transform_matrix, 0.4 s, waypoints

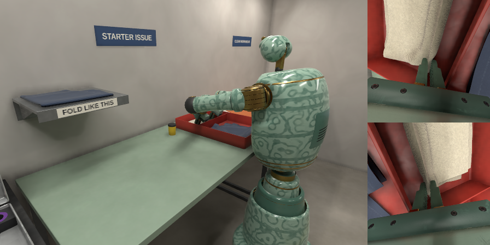R 621 -107 42, 40 5 -92, 91 9 40, 8. L 600 69 41, 39 4 -92, -91 -10 -39, 7. Base. Camera -399 1091 554, 70 -64 -32, -67 -74 -1
right matrix: -0.105 0.912 0.396 0.621 0.994 0.094 0.047 -0.107 0.006 0.399 -0.917 0.042; gripper: 0.008
left matrix: 0.106 -0.914 0.392 0.600 -0.994 -0.100 0.036 0.069 0.006 -0.394 -0.919 0.041; gripper: 0.007
base: 0.000 0.000 0.000

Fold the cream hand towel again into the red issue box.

right matrix: -0.102 0.910 0.402 0.618 0.995 0.092 0.044 -0.107 0.002 0.404 -0.915 0.047; gripper: 0.026
left matrix: 0.108 -0.911 0.397 0.597 -0.994 -0.100 0.040 0.070 0.003 -0.399 -0.917 0.046; gripper: 0.029
